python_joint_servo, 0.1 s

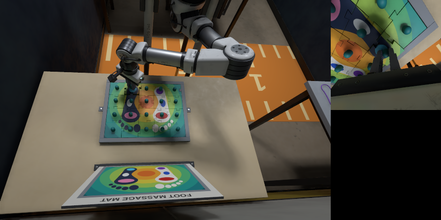R joints -24 106 92 137 79 77 -75, 473 -234 43, -2 -1 -100, -58 -81 2, 17. Torso joints 561. Base. Camera 919 -172 711, -43 13 -89, 4 99 12
arm.servo_j([-0.423, 1.847, 1.597, 2.383, 1.386, 1.339, -1.315])
arm.gripper.move(0.017)
torso.move(0.561)
base.move(0.000, 0.000, 0.000)

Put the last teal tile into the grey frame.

arm.servo_j([-0.421, 1.843, 1.608, 2.384, 1.397, 1.333, -1.318])
arm.gripper.move(0.000)
